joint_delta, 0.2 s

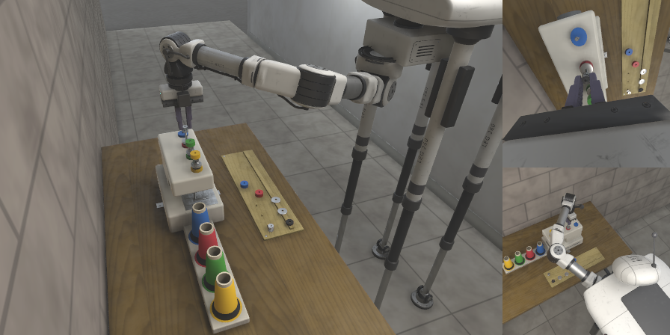R joints -33 107 87 79 74 95 43, 814 -82 254, 0 0 -100, -100 1 0, 14. Torso joints 582. Base. Camera 949 869 775, -27 -77 -58, -94 33 0

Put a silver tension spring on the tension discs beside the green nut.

R499497503504503496499486 B500500500
